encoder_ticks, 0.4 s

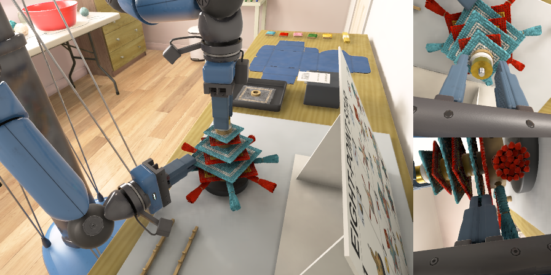R joints 16 9 37 99 -81 135, 467 -99 79, 47 88 0, 0 0 -100, 3. L joints -31 30 71 0 -101 36, 535 -56 181, 0 0 -100, -9 100 0, 38. Torso joints 816. Base. Camera 664 -502 473, -28 75 -59, 95 31 -6
2227,2146,2470,3171,1124,3583,3,1697,2385,2854,2047,904,2461,38,816,0,0,2048

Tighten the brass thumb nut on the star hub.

2227,2146,2469,3172,1123,3582,0,1698,2385,2853,2048,904,3084,38,816,0,0,2048
